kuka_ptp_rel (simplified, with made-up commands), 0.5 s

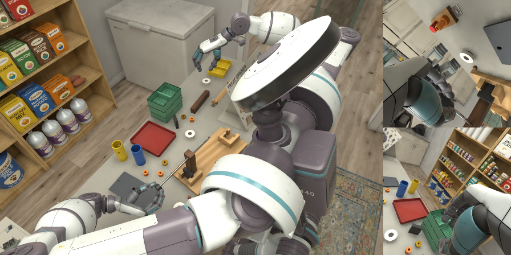R joints 143 100 -115 125 103 -52 -16, 530 -414 1149, 15 14 -98, 77 61 21, 34, tips 21 31 153, 33 85 155, 9 85 154. L joints -52 126 29 110 -12 72 -70, 418 173 972, -19 -98 0, 85 -17 49, 17, tips 22 -38 153, 34 -73 154, 9 -78 155. Torso joints 505. Base. Camera -5 470 1907, 39 -52 -76, -84 -54 -6

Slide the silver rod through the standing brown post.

R: PTP_REL {A1 0.00, A2 0.07, A3 0.01, A4 0.00, A5 0.04, A6 -0.02, A7 -0.08}
L: PTP_REL {A1 3.04, A2 0.53, A3 -1.04, A4 1.55, A5 -1.14, A6 -0.92, A7 2.98}
L: GRIP(2.0)
L: SET_index({index_x -0.5, index_y 1.6, index_z -0.6})
